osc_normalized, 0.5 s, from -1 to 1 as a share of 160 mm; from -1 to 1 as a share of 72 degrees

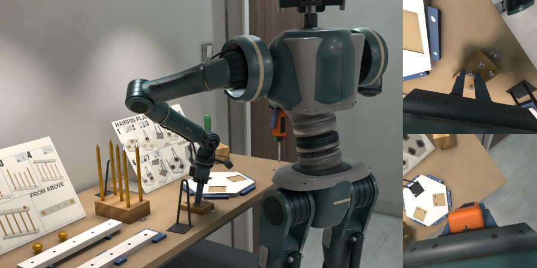R 425 -173 219, 32 2 -95, 7 -100 0, 42. L 322 238 36, 10 17 -98, -84 54 1, 21. Base. Camera -1093 923 647, 87 -43 -24, -46 -89 -4

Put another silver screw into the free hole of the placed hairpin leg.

[0.000, 0.000, 0.000, 0.000, 0.000, 0.000, 0.42, 0.000, 0.000, 0.000, 0.000, 0.000, 0.000, 0.99, 0.000, 0.000, 0.000]
